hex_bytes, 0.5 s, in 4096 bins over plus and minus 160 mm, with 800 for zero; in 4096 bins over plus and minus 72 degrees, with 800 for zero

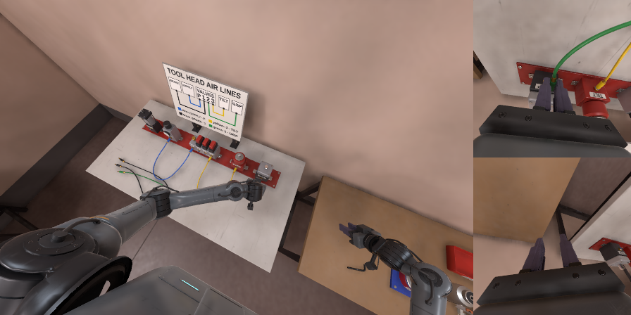R 499 784 0, -5 91 40, -99 0 -12, 32. L 104 831 210, 17 91 37, -90 -1 43, 12. Base. Camera 949, 0 91 40, 100 0 0

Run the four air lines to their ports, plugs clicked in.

800800800800800800A9C883764A5780280F7FFFFF800800800
